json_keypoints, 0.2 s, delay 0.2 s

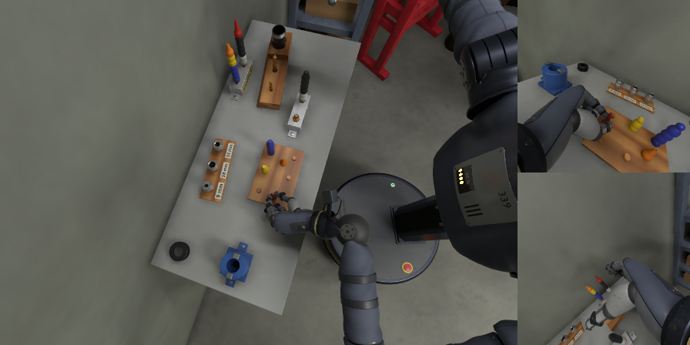R 387 -415 343, 81 37 -46, 37 -92 -10, 96, tips 15 -12 123, 21 106 124, 4 106 125, -13 107 122, -28 104 102. L 505 -41 54, 36 -70 -61, -90 -44 -3, 1, tips 14 -33 124, 16 -54 126, 6 -44 71, -10 -40 63, -21 -39 56. Camera 491 89 763, 7 -27 -96, -100 4 -8
{"right": {"points": [289.9, -459.5, 397.5, 365.5, -361.3, 348.5, 408.2, -468.5, 336.7], "thumb": [14.9, -12.0, 123.1], "index": [21.1, 105.6, 124.2], "middle": [3.9, 106.3, 125.3], "ring": [-12.5, 106.7, 121.6], "little": [-28.1, 104.3, 102.2]}, "left": {"points": [461.1, 43.1, 127.6, 495.1, -46.0, 54.0, 514.0, -36.8, 54.7], "thumb": [14.3, -32.9, 124.1], "index": [16.2, -53.8, 125.7], "middle": [6.2, -44.1, 70.8], "ring": [-9.9, -40.3, 63.0], "little": [-20.7, -39.1, 56.4]}}

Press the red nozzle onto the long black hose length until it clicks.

{"right": {"points": [289.8, -459.8, 397.5, 365.4, -361.6, 348.4, 408.1, -468.8, 336.7]}, "left": {"points": [458.5, 1.7, 181.6, 479.4, -91.4, 108.2, 498.5, -85.5, 108.8], "thumb": [16.8, -48.3, 119.4], "index": [18.5, -39.1, 120.0], "middle": [6.2, -44.1, 66.7], "ring": [-9.9, -40.3, 58.9], "little": [-20.7, -39.3, 53.6]}}
